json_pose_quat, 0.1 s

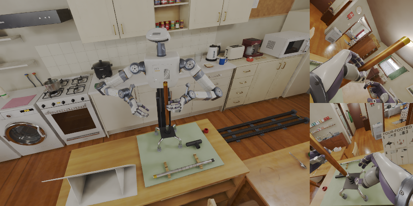R 460 -129 291, 5 82 -58, 100 -6 0, 40, tips 15 19 125, 24 74 125, 7 74 125, -10 41 66, -21 39 59. L 486 16 366, 19 -98 5, -98 -19 -8, 18, tips 17 -31 126, 21 -65 124, 3 -63 122, -10 -40 66, -22 -40 59. Base. Camera 1212 -19 927, -80 -5 -59, -1 100 -8
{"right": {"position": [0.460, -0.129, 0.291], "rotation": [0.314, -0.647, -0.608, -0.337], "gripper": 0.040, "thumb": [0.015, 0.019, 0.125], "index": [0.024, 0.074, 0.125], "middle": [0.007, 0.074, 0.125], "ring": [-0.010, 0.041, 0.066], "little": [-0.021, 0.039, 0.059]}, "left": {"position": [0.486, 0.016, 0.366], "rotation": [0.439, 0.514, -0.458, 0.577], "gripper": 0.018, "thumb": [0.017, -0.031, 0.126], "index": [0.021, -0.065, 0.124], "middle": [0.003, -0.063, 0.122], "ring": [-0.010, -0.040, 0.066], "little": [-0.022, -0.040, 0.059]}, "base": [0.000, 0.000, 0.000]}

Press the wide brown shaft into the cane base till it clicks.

{"right": {"position": [0.465, -0.124, 0.300], "rotation": [0.289, -0.645, -0.627, -0.327], "gripper": 0.063, "thumb": [0.015, 0.002, 0.125], "index": [0.024, 0.091, 0.125], "middle": [0.007, 0.092, 0.125]}, "left": {"position": [0.486, 0.015, 0.359], "rotation": [0.441, 0.511, -0.456, 0.579], "gripper": 0.003, "thumb": [0.020, -0.066, 0.111], "index": [0.021, -0.049, 0.119], "middle": [0.005, -0.050, 0.115]}}
